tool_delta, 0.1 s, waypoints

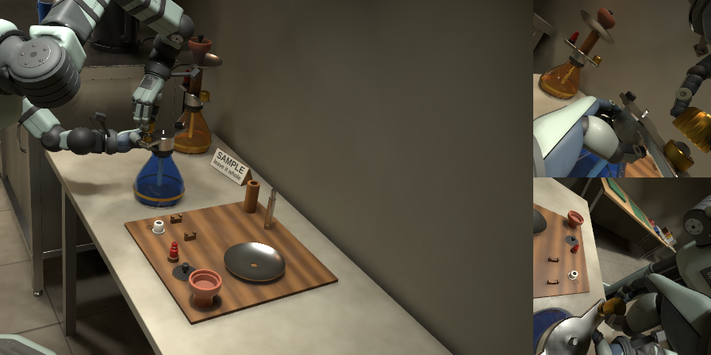R -201 605 1345, 1 100 0, -36 1 -93, 23, tips 13 21 104, 20 57 106, 5 56 105, -8 36 47. L -171 678 1395, 92 -1 -40, -40 0 -92, 50, tips 14 -6 105, 19 -69 105, 4 -69 105, -9 -67 102. Base. Camera 834, 7 46 88, 99 -15 0

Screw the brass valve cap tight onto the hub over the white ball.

R501503507500500500486t502522492i499487496m500489496r500499501 L495499499500498500486t497463491i499519497m500511498r500505499 B500500500
